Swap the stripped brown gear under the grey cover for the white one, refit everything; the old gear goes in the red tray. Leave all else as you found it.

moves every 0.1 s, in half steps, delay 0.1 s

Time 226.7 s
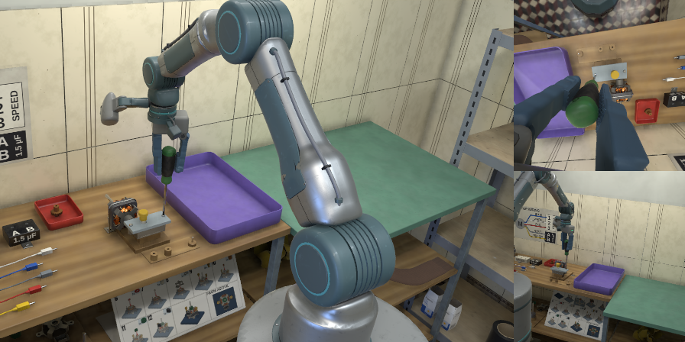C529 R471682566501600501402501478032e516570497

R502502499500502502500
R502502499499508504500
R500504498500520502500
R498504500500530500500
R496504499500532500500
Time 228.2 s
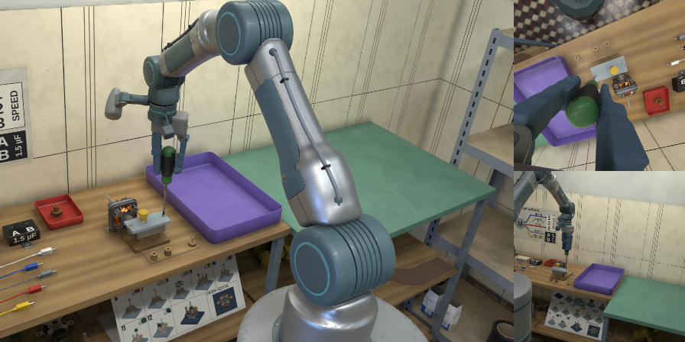C529 R470682566501600500400501500032e516570497

R494454492500496500500
R486446484500492500500
R463452467500482500500
R444468448502474502500
R429488433508464507500
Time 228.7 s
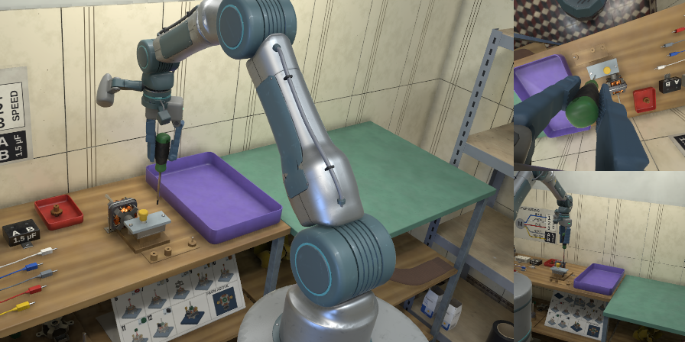C529 R465671562500600500400500491032e516566493

R427500424518458514500
R438516426536456527500
R453526429548458538500
R469538440551464539500
R476548450548472536500
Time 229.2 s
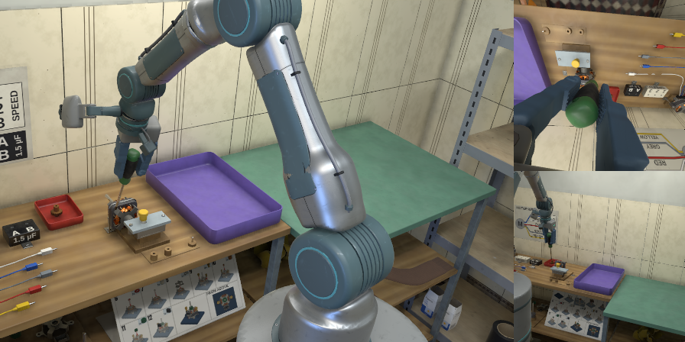C529 R449675544476594525412490455032e516556477

R478558458546476535500
R483568460544478534500
R488580463546480533500
R485588461546480534500
R487594464546484534500
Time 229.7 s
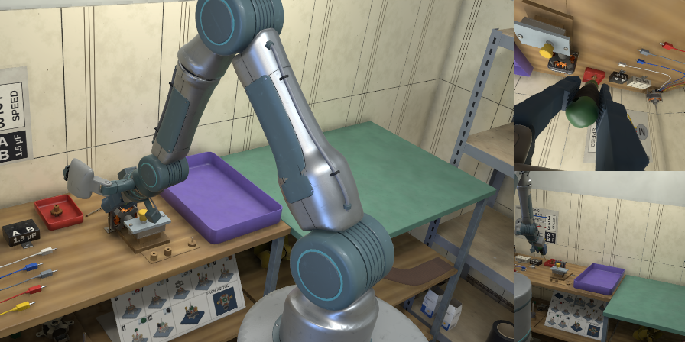C529 R444693534444566550427489432032e509559477

R490594465545486534500
R490594469545488534500
R492590472543490537500
R496582476537494533500
R499572481529496526500
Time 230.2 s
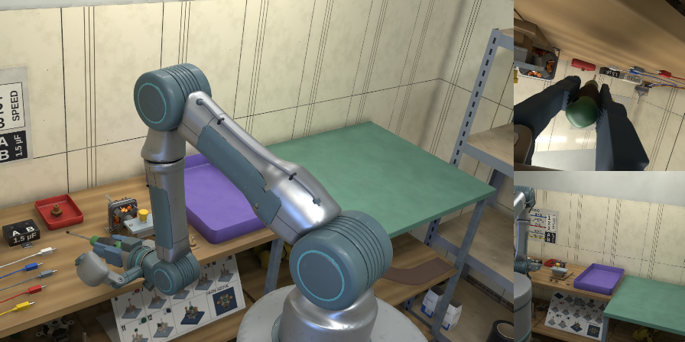C529 R441717527424525560438498422032e484602493

R500552487518498517500
R502536493509498508500
R500520497
R500512500
hold
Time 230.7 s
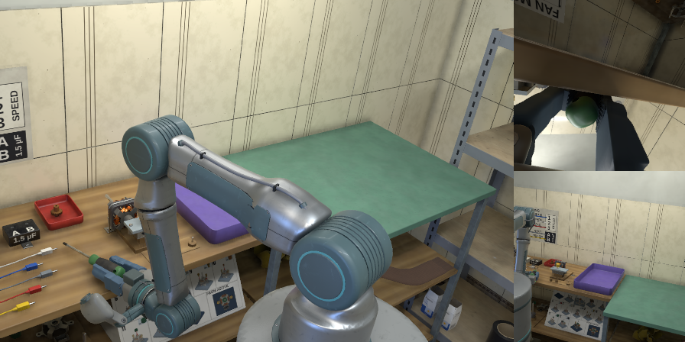C529 R440728525421509561439500421032e478629496

R502500499
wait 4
R503498500
hold
hold
hold
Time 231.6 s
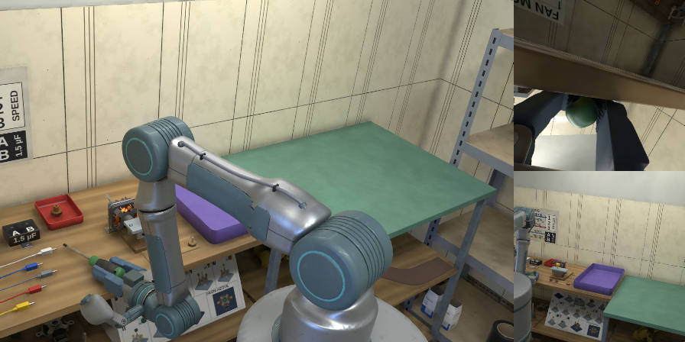C529 R440729525421510561439500421032e478630496

R500498500500500500514
hold
hold
hold
hold
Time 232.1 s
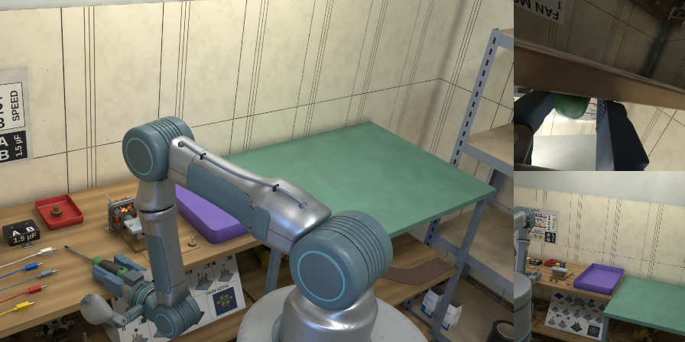C529 R440729525421510561439500421046e478630496

hold
hold
R503494500495500494500
R506490501488500484500
R506488501477498467500
R504490499467496454500
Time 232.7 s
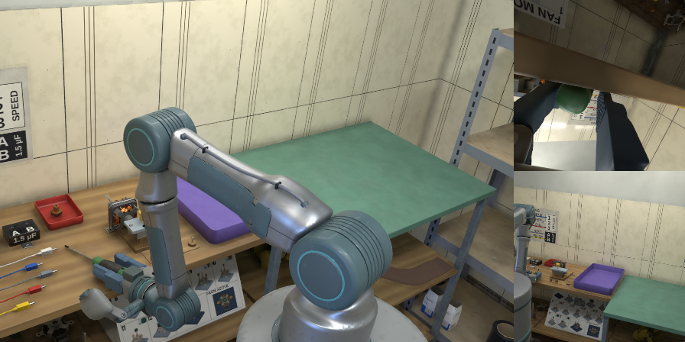C529 R441728525422519560439500421046e479625496

R506492498461494447500
R509496495459494443500
R509500496458496441500
R509504496460500440500
R511508494462500439500
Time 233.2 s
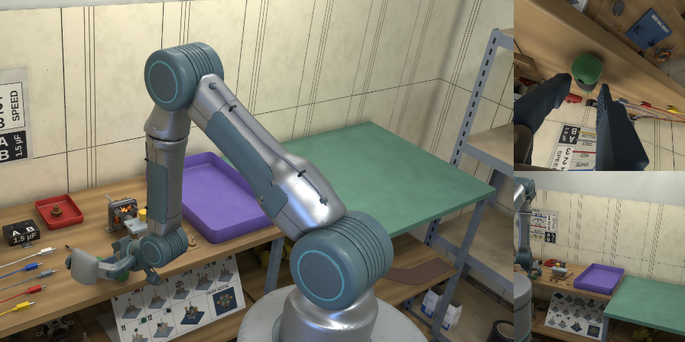C529 R442727525442570542442501418046e488591491

R510512495461500438500
R511514495459498440500
R511514494456496444500
R512512493454494458500
R509510492454494472500
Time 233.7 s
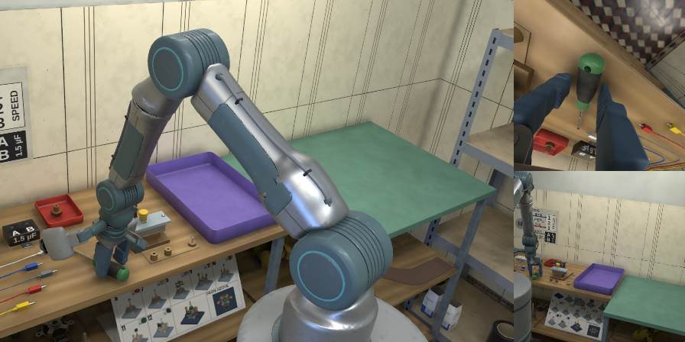C529 R444731524485598511445501417046e490584487

R509506496468496485500
R507502500485498494460
R506498498496500498460
R503498497498502501460
R502498499500500500460
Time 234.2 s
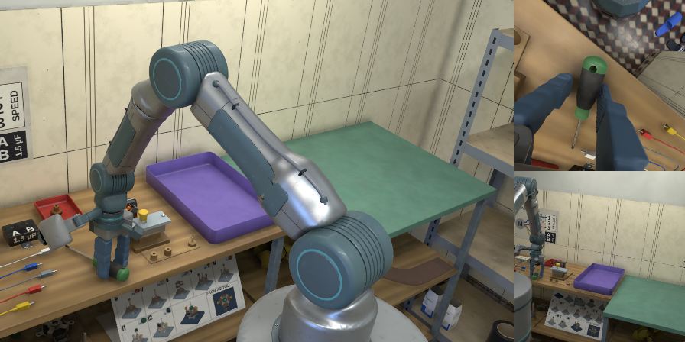C529 R445732524494599492446490416036e490590493

R502498499500500500469
hold
hold
R502498499
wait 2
R502490499
R500480500500496500500
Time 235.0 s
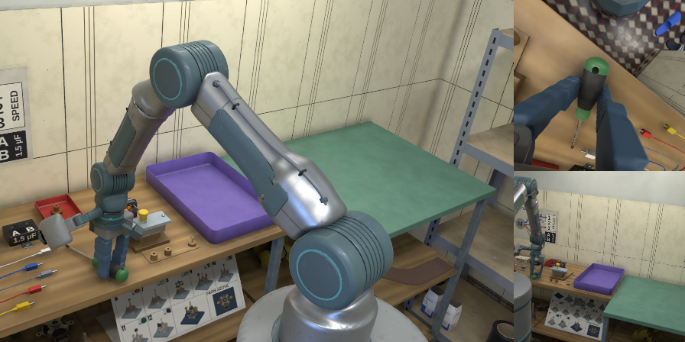C529 R445732524494599491446489417031e490590493

R498464507503480500500
R493456514506458501500
R488454524507430502500
R485462530508408502500
R484474536509394501500
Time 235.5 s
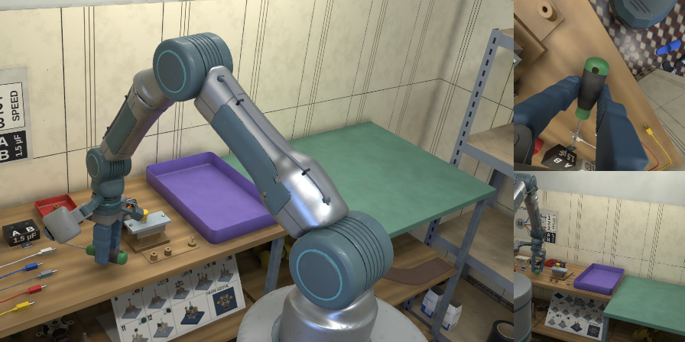C529 R443723528496600493480493402031e492586491

R483486538508390500500
R481496537508388500500
R483498537506388500500
R482498536506388496500
R483498538507388495500
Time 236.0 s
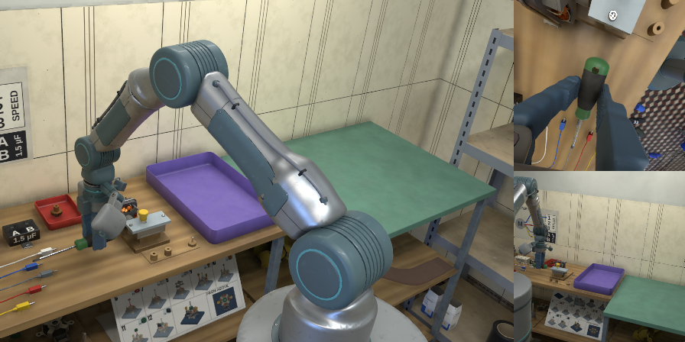C529 R438721538500600498571498430031e490590493

R481498537505386496500
R483500536503386494500
R482506537502388493500
R484518536501392492500
R486530531501408492500
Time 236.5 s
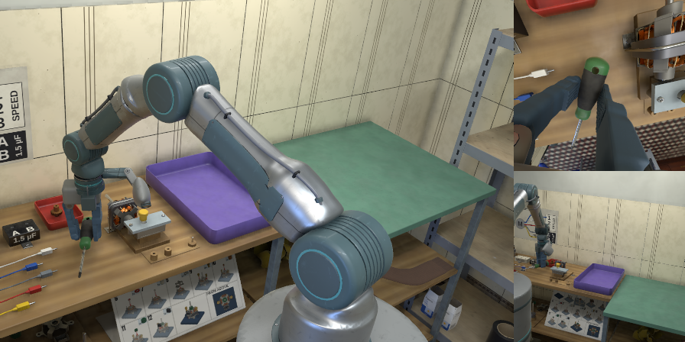C529 R433722548505600503597494523031e487599495

R490536524500426492500
R495534513500452496500
R497528505501476498500
R500518500
R501510498
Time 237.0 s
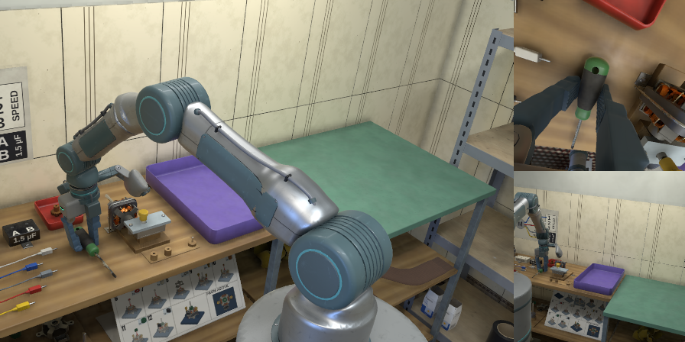C529 R431731552508599507575489565031e484610498

hold
hold
R501496498
hold
hold
hold
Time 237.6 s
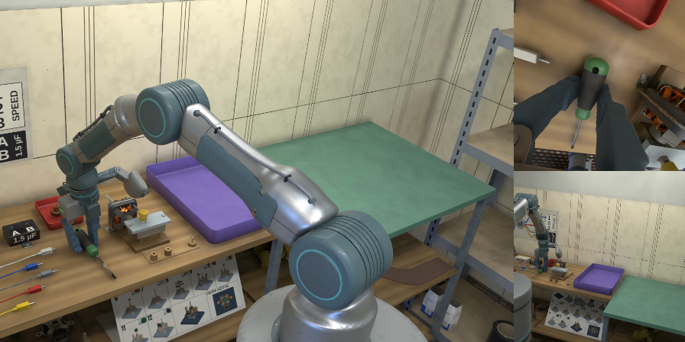C529 R431732552508599507575489565031e484611498

R502498497500500500515
hold
hold
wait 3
R503496499
R504492501
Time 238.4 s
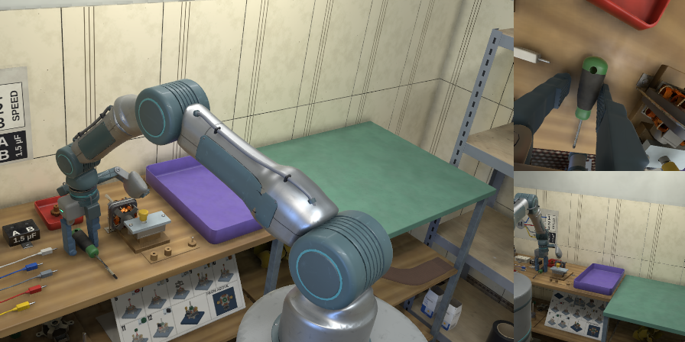C529 R431732552508599507575489565046e484611498

R506478502
R506460502
R507442497
R510428490
R519422479
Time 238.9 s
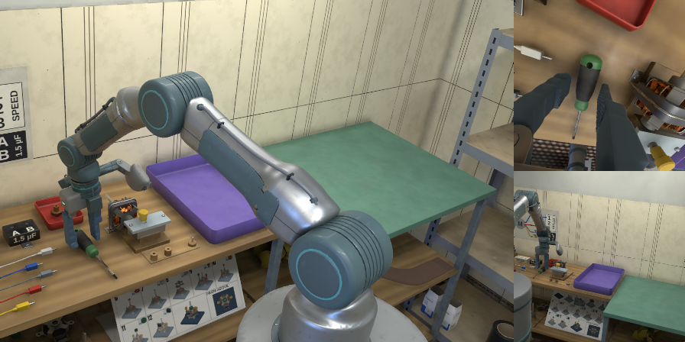C529 R432725553508599507575489565046e485606497

R525420471
R531424465
R530432467
R524450472
R515468481
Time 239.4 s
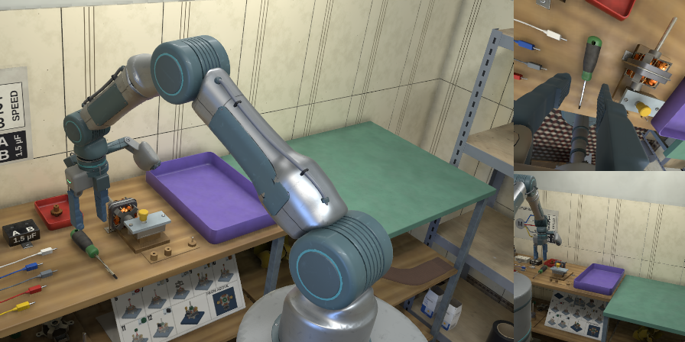C529 R438706546508599507575489565046e491586491

R510484490
hold
hold
hold
hold
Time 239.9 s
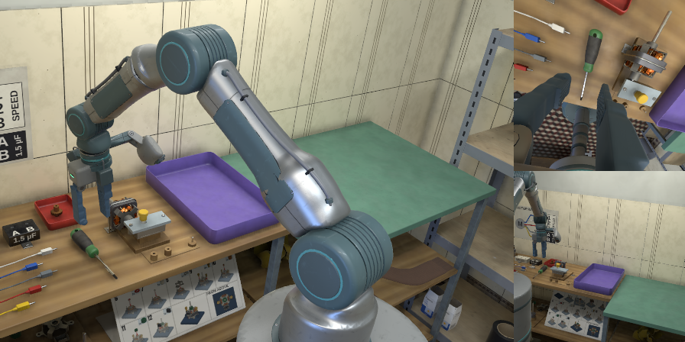C529 R440702544508599507575489565046e493582489

hold
hold
hold
hold
hold
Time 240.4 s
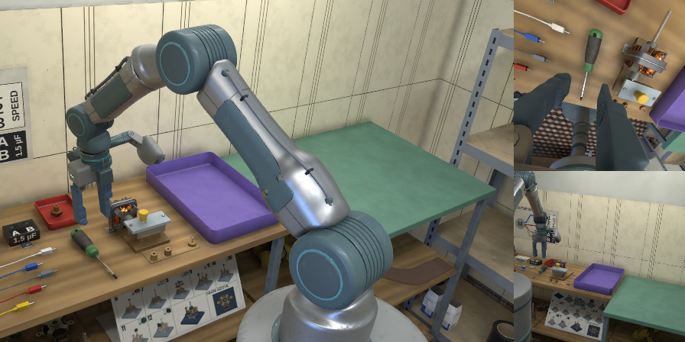C529 R440702544508599507575489565046e493582489

done
